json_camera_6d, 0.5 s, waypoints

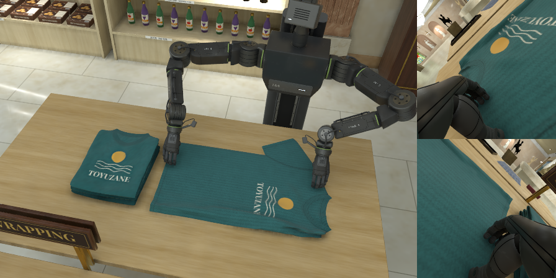R -143 80 1662, -2 70 71, -19 70 -69, 52, tips 13 7 105, 18 72 105, 3 71 105, -11 72 102, -23 74 92. L 435 167 1588, -1 71 71, 19 -69 69, 52, tips 13 -7 105, 17 -72 105, 3 -72 105, -11 -72 102, -23 -74 92. Base. Camera 2055, 1 -70 -71
{"right": {"position": [-0.143, 0.080, 1.662], "rotation": [0.981, 0.148, -0.124, -0.193, 0.699, -0.689], "gripper": 0.052, "thumb": [0.013, 0.007, 0.105], "index": [0.018, 0.072, 0.105], "middle": [0.003, 0.071, 0.105], "ring": [-0.011, 0.072, 0.102], "little": [-0.023, 0.074, 0.092]}, "left": {"position": [0.435, 0.167, 1.588], "rotation": [-0.981, -0.147, 0.127, 0.194, -0.693, 0.694], "gripper": 0.052, "thumb": [0.013, -0.007, 0.105], "index": [0.017, -0.072, 0.105], "middle": [0.003, -0.072, 0.105], "ring": [-0.011, -0.072, 0.102], "little": [-0.023, -0.074, 0.092]}, "base": [0.000, 0.000, 0.000]}

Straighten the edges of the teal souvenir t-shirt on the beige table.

{"right": {"position": [-0.143, 0.083, 1.665], "rotation": [0.980, 0.150, -0.132, -0.199, 0.693, -0.693], "gripper": 0.042, "thumb": [0.013, 0.012, 0.105], "index": [0.018, 0.067, 0.105], "middle": [0.003, 0.067, 0.105], "ring": [-0.011, 0.066, 0.102], "little": [-0.023, 0.068, 0.092]}, "left": {"position": [0.436, 0.169, 1.591], "rotation": [-0.981, -0.149, 0.125, 0.194, -0.694, 0.693], "gripper": 0.042, "thumb": [0.013, -0.012, 0.104], "index": [0.018, -0.066, 0.105], "middle": [0.003, -0.067, 0.105], "ring": [-0.011, -0.066, 0.102], "little": [-0.023, -0.068, 0.092]}, "base": [0.001, 0.000, 0.000]}
